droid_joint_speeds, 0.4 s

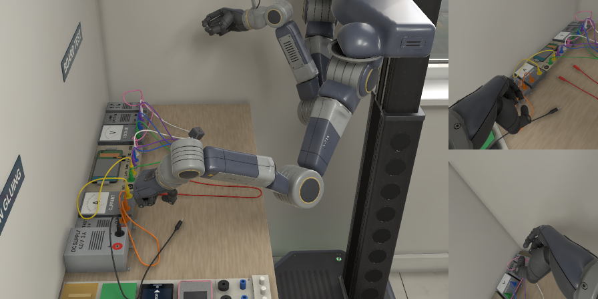R joints -79 40 51 141 -66 -78 71, 435 -194 332, 89 19 -42, 21 -98 0, 10, tips 18 29 107, 18 65 108, 7 43 74, -10 40 66, -21 39 59. L joints 49 51 -26 69 59 -96 -30, 542 367 131, -12 -26 -96, -92 40 1, 6, tips 18 -32 106, 18 -63 108, 7 -44 74, -10 -40 66, -21 -39 60. Torso joints 614. Base. Camera 432 1468 999, -3 -83 -55, -100 3 1

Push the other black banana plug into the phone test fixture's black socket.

[0.01, 0.01, 0.00, 0.00, 0.00, 0.00, -0.01, 0.89, 0.000, 0.000, 0.000, 0.000, 0.000, 0.000, 0.000, 0.000, 0.000, 0.000, 0.000, 0.000, 0.000, 0.000, 0.000, 0.03, -0.12, 0.05, -0.56, 0.27, 0.04, -0.14, 0.94, 0.000, 0.000, 0.000, 0.000, 0.000, 0.000, 0.000, 0.000, 0.000, 0.000, 0.000, 0.000, 0.000, 0.000, 0.000, -0.001, 0.000, 0.000, 0.000]
